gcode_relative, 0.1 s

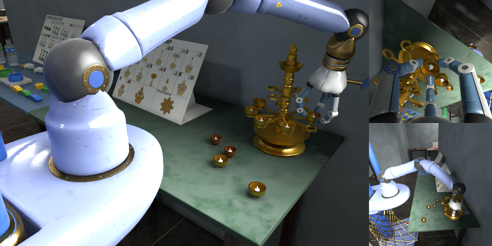R 602 -263 144, 12 18 -98, -99 7 -11, 35, tips 0 -26 146, 21 13 145, -23 13 146. Base. Camera -232 -447 500, 71 54 -44, 61 -80 0

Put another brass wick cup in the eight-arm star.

G91 G1 X-0.7 Y-0.5 Z-1.6 A0.0 B0.0 C0.0 S20.5
